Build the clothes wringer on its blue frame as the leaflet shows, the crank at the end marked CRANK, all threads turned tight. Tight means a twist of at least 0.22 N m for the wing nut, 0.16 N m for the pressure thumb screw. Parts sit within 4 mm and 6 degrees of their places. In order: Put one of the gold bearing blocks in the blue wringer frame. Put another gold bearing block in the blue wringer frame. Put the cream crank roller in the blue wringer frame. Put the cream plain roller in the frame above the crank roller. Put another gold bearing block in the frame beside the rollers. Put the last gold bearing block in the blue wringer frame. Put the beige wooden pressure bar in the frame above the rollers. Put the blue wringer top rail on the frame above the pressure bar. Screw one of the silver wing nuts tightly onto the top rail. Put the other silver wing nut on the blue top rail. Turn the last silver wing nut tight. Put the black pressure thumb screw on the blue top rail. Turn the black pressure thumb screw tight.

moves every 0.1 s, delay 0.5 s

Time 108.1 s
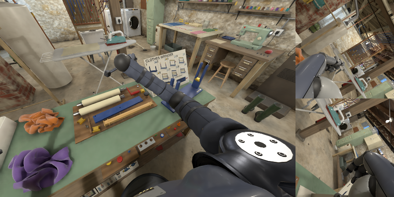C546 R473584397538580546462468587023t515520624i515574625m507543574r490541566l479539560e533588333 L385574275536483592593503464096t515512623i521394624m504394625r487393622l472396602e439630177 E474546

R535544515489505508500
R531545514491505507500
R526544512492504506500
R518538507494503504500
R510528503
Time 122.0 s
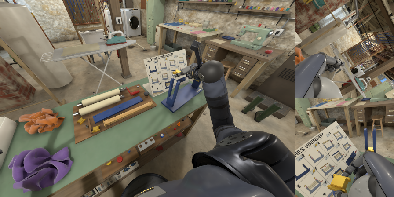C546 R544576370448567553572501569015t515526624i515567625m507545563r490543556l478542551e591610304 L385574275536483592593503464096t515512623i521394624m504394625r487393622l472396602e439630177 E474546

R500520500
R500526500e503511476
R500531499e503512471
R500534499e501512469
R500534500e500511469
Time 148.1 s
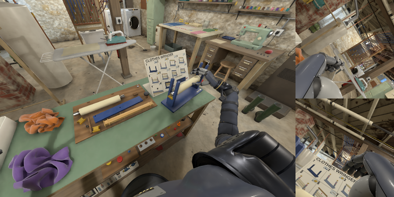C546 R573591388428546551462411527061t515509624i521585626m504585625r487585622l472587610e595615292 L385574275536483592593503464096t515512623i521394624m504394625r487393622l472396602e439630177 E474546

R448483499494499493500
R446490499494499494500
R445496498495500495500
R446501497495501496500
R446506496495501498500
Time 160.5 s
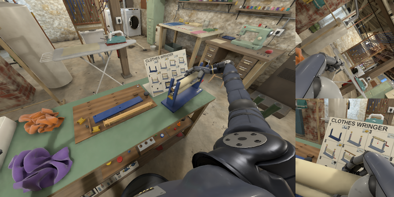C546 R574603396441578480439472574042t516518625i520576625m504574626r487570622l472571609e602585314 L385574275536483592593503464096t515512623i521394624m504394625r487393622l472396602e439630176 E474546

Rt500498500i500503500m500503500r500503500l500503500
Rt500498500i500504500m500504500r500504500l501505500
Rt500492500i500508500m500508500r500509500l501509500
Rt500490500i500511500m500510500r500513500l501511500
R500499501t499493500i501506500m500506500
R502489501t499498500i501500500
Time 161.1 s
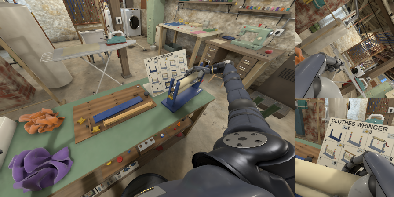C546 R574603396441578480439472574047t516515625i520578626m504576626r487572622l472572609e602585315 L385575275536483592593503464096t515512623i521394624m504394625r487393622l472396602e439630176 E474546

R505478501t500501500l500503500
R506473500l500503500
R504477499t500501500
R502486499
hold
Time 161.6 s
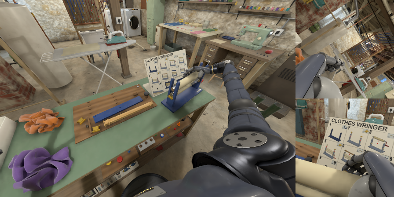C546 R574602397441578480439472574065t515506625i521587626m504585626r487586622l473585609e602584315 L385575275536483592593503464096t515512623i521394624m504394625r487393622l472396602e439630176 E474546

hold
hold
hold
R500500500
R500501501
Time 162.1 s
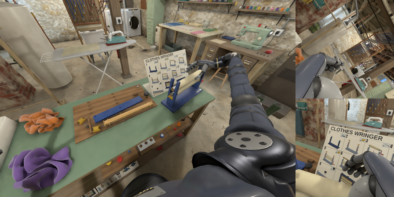C546 R576592397441578480439473574062t515508625i521585626m504585626r487586622l473588609e603580316 L385574275536483592593503464096t515512623i521394624m504394625r487393622l472396602e439630176 E474546

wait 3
Ri500501500m500499499
Rt500496500i499506500m500488496r501493499l500499500
Rt500488500i497513500m501469481r501472489l502482500
Rt500483499i495517499m502463462r502456465l505461488
Rt500484498i495514498m502471458r502463450l507453463
Rr502482457l504471454
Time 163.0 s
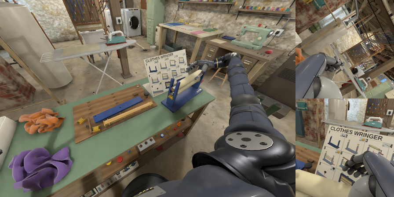C546 R576593397441578480439472574062t515508625i521585626m504585626r487586622l473588609e602580317 L385574275536483592593503464096t515512623i521394624m504394625r487393622l472396602e439630176 E474546

Rl502490465
Rm500499494l500501483
Rm500501495r500500498l501500497
Rl500500498
Rr500500499l500500498
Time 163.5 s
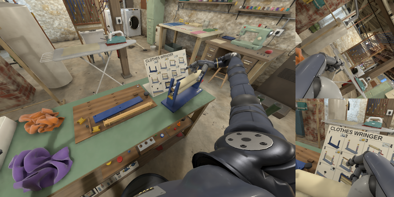C546 R576593397441578480439472574070t515489623i515605624m506544581r490540574l479538577e602580317 L385574275536483592593503464096t515512623i521394624m504394625r487393622l472396602e439630176 E474546

Rl500500498
hold
hold
hold
hold
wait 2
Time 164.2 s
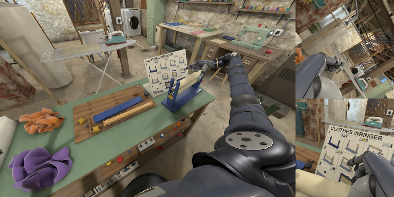C546 R576593397441578480439472574071t515488623i515604624m506544574r490540566l479539560e602580317 L385574275536483592593503464096t515512623i521394624m504394625r487393622l472396602e439630176 E474546

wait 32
R489492493501496499500t500511501i500494501e505499495
R477483485503492497500t500517501i500488501
R468476478504488496500i500488501
R463472475505486496500t500513500i500492499
R460471474506486497500t500514500i500492499
R459473474505485497500t500515501i500489500
R457476473505485497500t500513500i500488500
R455481474506485497500i500488500
R453488474506485497500t500501500i500494500
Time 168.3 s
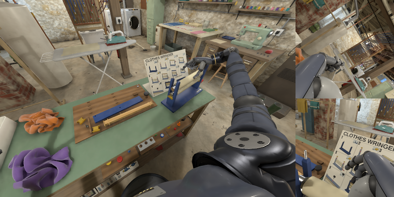C546 R564583389449582475426472561047t515505624i515591626m506544574r490540566l479539560e605580315 L385574275536483592593503464096t515512623i521394624m504394625r487393622l472396602e439630177 E474546

R451494475506486497500t500501500i500495500
R450500477506486497500t500501500i500496500
R450506478507487497500t501518496i502481496m500500498r500501498l500501498
R450511479507488497500t500506499i500494499m500499500r500501500l500500499
R450515480506488497500t500498500i500502500m500500501
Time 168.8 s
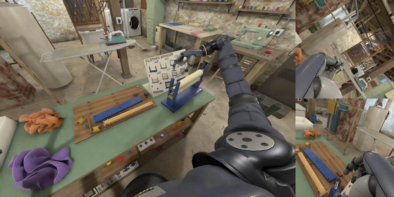C546 R541572374462588473411473535023t515521624i515575625m506544574r490540566l479539560e600581319 L385574275536483592593503464096t515512623i521394624m504394625r487393622l472396602e439630177 E474546

R451517481506489497500i499509502r500500501l500500501
R452520481506490497500
R452520481506491497500
R452520481505491497500
R453521480505492497500
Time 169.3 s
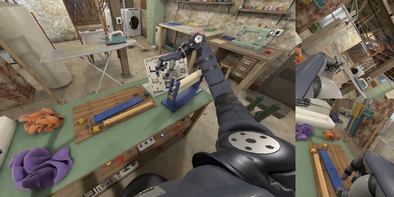C546 R514576362475594476403476509011t515529623i516566624m506543574r490541566l479539559e587586325 L385574275536483592593503464096t515512623i521394624m504394625r487393622l472396602e439630177 E474546

R453521480505492497500
R453521480505493498500
R453521480505494498500
R453520479505494498500
R454520479504495497500
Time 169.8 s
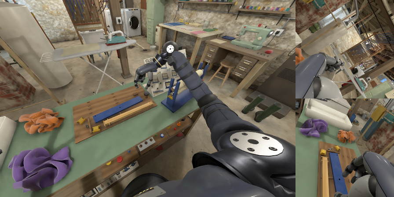C546 R488588352485597482402483490020t515522624i515571625m506544574r490541566l478539560e571591330 L385574275536483592593503464096t515512623i521394624m504394625r487393622l472396602e439630176 E474546

R454521479504496497500
R454521478504496498500
R454521478504496498500
R455521478504497498500
R456523478504497499500
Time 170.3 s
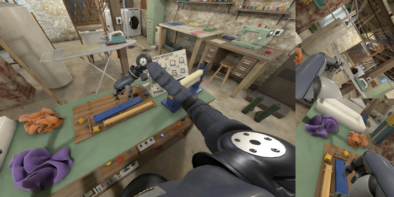C546 R463599341492599489403490476020t515522624i515571625m506544574r490541566l478539560e552595331 L385574275536483592593503464096t515512623i521394624m504394625r487393622l472396602e439630176 E474546

R457526479504497499500
R460530481503497498500
R465531483503498498500
R476529489
R488524494501499500500
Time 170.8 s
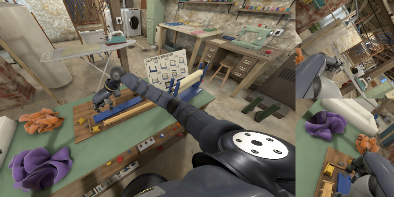C546 R438611330497600496405496469020t515522624i515571625m506544574r490541566l478539560e532597328 L385574275536483592593503464096t515512623i521394624m504394625r487393622l472396602e439630176 E474546

R496515498
hold
hold
hold
R501509499500500501500
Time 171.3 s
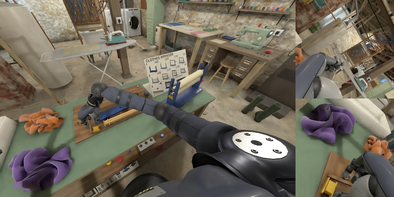C546 R423626322501600500406501465020t515522624i515571625m506544574r490541566l478539560e519599321 L385574275536483592593503464096t515512623i521394624m504394625r487393622l472396602e439630177 E474546

R501519499
R501521499
R500518500t500504500i500496500
R500516500i500495500
R500514500t500504500
R500509500t500504500i500495500
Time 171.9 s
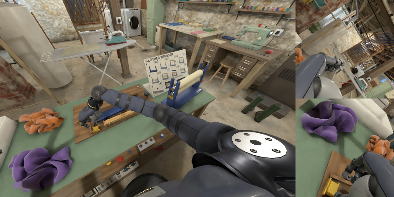C546 R422630322500600500406500465020t515522624i515571625m506544574r490541566l478539560e520602320 L385574275536483592593503464096t515512623i521394624m504394625r487393622l472396602e439630177 E474546

Rt500502500i500497499
Rt501508498i501491497m500500498r500500498l501500498
Rt501514496i502486495m500500497r500500497
Rt501516495i502484495l501500497
Rt501516496m500500497r500500497l501500497
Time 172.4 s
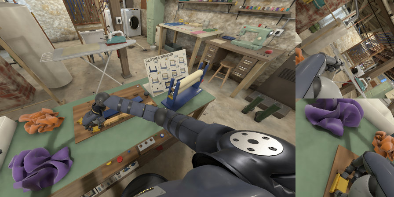C546 R422639322500600500406500465015t515526624i516568626m506544574r490541566l478539560e520604318 L385574275536483592593503464096t515512623i521394624m504394625r487393622l472396602e439630176 E474546

R500497500m500500497r500500497
R500488500m500500497l500500498
R501479500500501500500m500500497r500500497l500500498
R503477497500505501500
R506480493501510502500m500500497r500500497l500501498
R509490490501514502500
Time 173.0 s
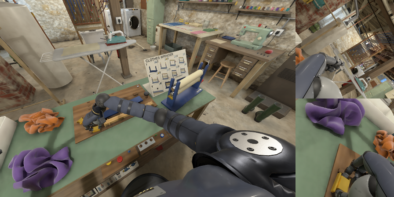C546 R422640322500600500406500465012t515527624i516565625m506544571r490541562l479539556e520605318 L385574275536483592593503464096t515512623i521394624m504394625r487393622l472396602e439630176 E474546

R510500489500516502500m500500497r500501498l500501498e518511497
R512506489500517502500
R514506489500517502500i502485496m500501497r499501499l500501499
R519506489499517502500
R525504490499517501500r499501499l500501499
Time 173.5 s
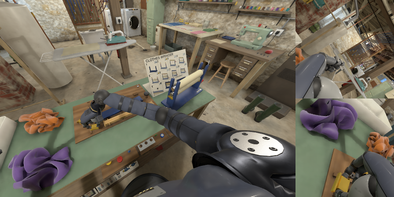C546 R424630320498600501403498475012t515527624i516565625m506544566r490540559l479540553e524605319 L385574275536483592593503464096t515512623i521394624m504394625r487393622l472396602e439630176 E474546

R525500492499518500500
R522497495499518499500
R517495497499517498500
R513495497499517497500
R511498497499517497500
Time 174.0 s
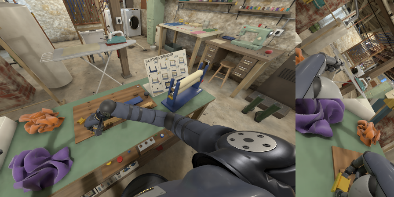C546 R432634314494600502400494507013t515527624i515566625m506545563r490541557l478541552e536614315 L385575275536483592593503464096t515512623i521394624m504394625r487393622l472396602e439630176 E474546

R511504497499516497500
R508514498499511498500
R503522499500505499500
R501522500
R500516500
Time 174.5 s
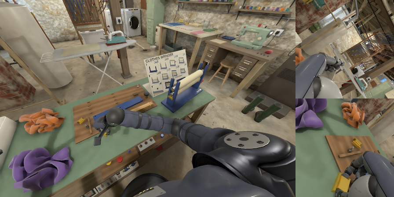C546 R442632312497600501408497539013t515527624i515565625m506545562r490542556l478542551e539619310 L385575275536483592593503464096t515512623i521394624m504394625r487393622l472396602e439630176 E474546

R500508500500500499500
hold
R500499500
hold
Rt501512497i502488497r500501499
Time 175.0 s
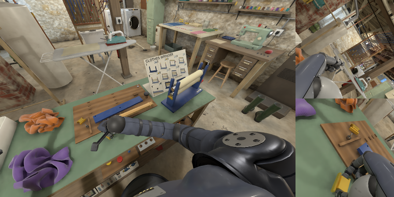C546 R445641311499600501414499552013t515527624i515565625m506545562r490542556l478542551e541622306 L385575275536483592593503464096t515512623i521394624m504394625r487393622l472396602e439630176 E474546

Rt500504499i500496499r500501500
Rt500499500i500501500r500499500
Rt500498500i500502500r500499500
Rt500497500i500503500
Rt500496500i500504500
R500498500t500496500m500499503r500499502l500499501
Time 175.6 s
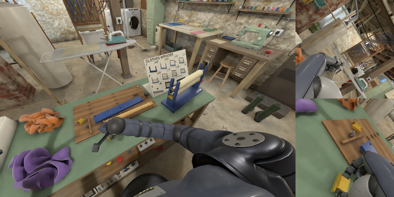C546 R445642311500600501414500552013t515527624i516566625m506545562r490542556l478542551e541622306 L385575275536483592593503464096t515512623i521394624m504394625r487393622l472396602e439630176 E474546

R500489500t500494500i500506500m500499506r500499504l501497503
R500478500500501501500i500505500m500500507r500499507l501498505
R500470499500505502500m500500506
R499467498499509503500m500500505r500500504l500500502
R498474497499513504500m500499504r500500502l500501503
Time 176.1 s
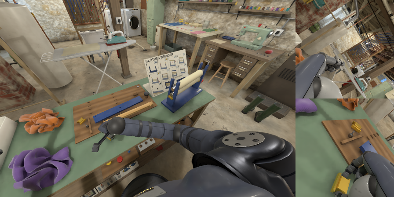C546 R445642311500600501414500552020t515522624i515571625m506545563r490541556l478541551e541622306 L385575275536483592593503464096t515512623i521394624m504394625r487393622l472396602e439630176 E474546

R498483497499516505500m500499503r500500502
R499491496499517506500r500500502e491504492
R499494496499517506500m500500501r500500502l500500501
R499496496500517506500
R500497496500517507500l500499501
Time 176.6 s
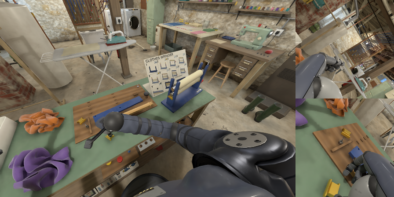C546 R444627310495600500422496562027t515518624i515576625m506544572r490540564l478539556e535621306 L385575275536483592593503464096t515512623i521394624m504394625r487393622l472396602e439630176 E474546

R501499495500517508500
R502499495500516508500
R503500495499516508500
R504502495499516509500
R505503495500515510500
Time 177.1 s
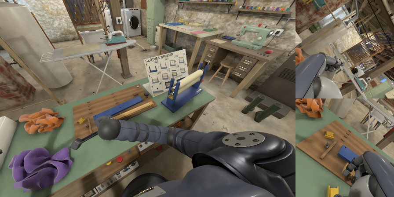C546 R444624308483599502446489584027t515518624i515576625m506543574r490540566l478540559e531624300 L385574275536483592593503464096t515512623i521394624m504394625r487393622l472396602e439630176 E474546

R507504495500515510500
R509504495499515510500e509508485
R510504495499514511500
R511504496499514511500
R512503497498514512500
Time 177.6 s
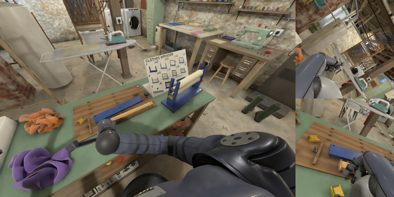C546 R445624306468594508476484596027t515518624i515576625m506543574r490540566l478539559e532629291 L385574275536483592593503464096t515512623i521394624m504394625r487393622l472396602e439630176 E474546

R514503498498514512500
R515503499498513512500
R516503499498513513500
R515504500497513513500e518504486
R512509501496512513500
